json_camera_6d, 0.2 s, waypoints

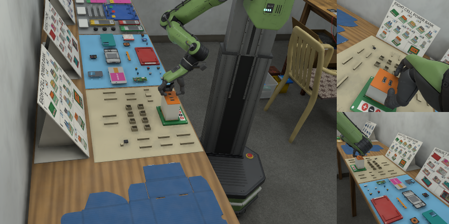R 12 -67 1485, -8 87 48, -97 6 -25, 23, tips 17 20 106, 16 73 108, 6 43 74, -10 40 66. Base. Camera 922, 10 -80 -59
{"arm": {"position": [0.012, -0.067, 1.485], "rotation": [0.248, 0.487, -0.838, -0.966, 0.057, -0.253], "gripper": 0.023, "thumb": [0.017, 0.020, 0.106], "index": [0.016, 0.073, 0.108], "middle": [0.006, 0.043, 0.074], "ring": [-0.010, 0.040, 0.066]}, "base": [0.000, 0.000, 0.000]}

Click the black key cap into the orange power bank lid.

{"arm": {"position": [0.006, -0.072, 1.472], "rotation": [0.261, 0.484, -0.835, -0.960, 0.037, -0.278], "gripper": 0.017, "thumb": [0.018, 0.025, 0.106], "index": [0.017, 0.068, 0.108], "middle": [0.006, 0.043, 0.073], "ring": [-0.010, 0.040, 0.065]}, "base": [0.000, 0.000, 0.000]}
